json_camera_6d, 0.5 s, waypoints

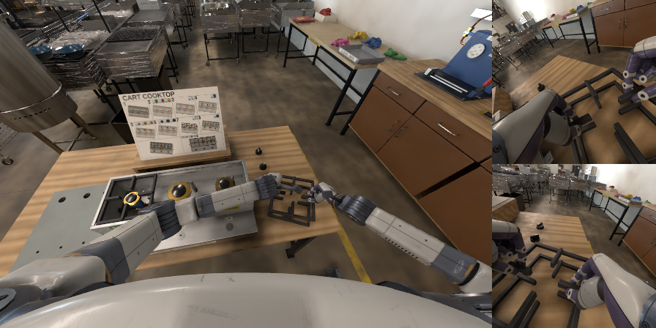R 273 144 711, -44 46 77, 24 -77 60, 0, tips 15 36 124, 16 55 126, 7 44 68, -10 40 60, -20 39 54. L 142 120 730, 22 64 74, -23 77 -60, 0, tips 15 -35 124, 17 -54 125, 6 -44 69, -10 -40 61, -21 -39 55. Base. Head 0 52. Camera 1523, 0 -62 -79
{"right": {"position": [0.273, 0.144, 0.711], "rotation": [-0.865, -0.445, -0.229, 0.237, -0.767, 0.596], "gripper": 0.000, "thumb": [0.015, 0.036, 0.124], "index": [0.016, 0.055, 0.126], "middle": [0.007, 0.044, 0.068], "ring": [-0.010, 0.040, 0.060], "little": [-0.020, 0.039, 0.054]}, "left": {"position": [0.142, 0.120, 0.730], "rotation": [0.949, 0.039, -0.314, -0.229, 0.767, -0.599], "gripper": 0.000, "thumb": [0.015, -0.035, 0.124], "index": [0.017, -0.054, 0.125], "middle": [0.006, -0.044, 0.069], "ring": [-0.010, -0.040, 0.061], "little": [-0.021, -0.039, 0.055]}, "base": [0.000, 0.000, 0.000], "head": [-0.001, 0.907]}

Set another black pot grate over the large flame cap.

{"right": {"position": [0.233, 0.087, 0.654], "rotation": [-0.885, -0.341, -0.317, 0.083, -0.785, 0.613], "gripper": 0.000, "thumb": [0.018, 0.062, 0.112], "index": [0.022, 0.027, 0.112], "middle": [0.007, 0.044, 0.063], "ring": [-0.010, 0.041, 0.058], "little": [-0.021, 0.040, 0.052]}, "left": {"position": [0.102, 0.079, 0.661], "rotation": [0.971, -0.072, -0.230, -0.086, 0.787, -0.611], "gripper": 0.000, "thumb": [0.018, -0.061, 0.113], "index": [0.022, -0.027, 0.112], "middle": [0.006, -0.044, 0.064], "ring": [-0.010, -0.040, 0.058], "little": [-0.021, -0.041, 0.051]}, "base": [0.000, 0.000, 0.001], "head": [-0.009, 0.906]}
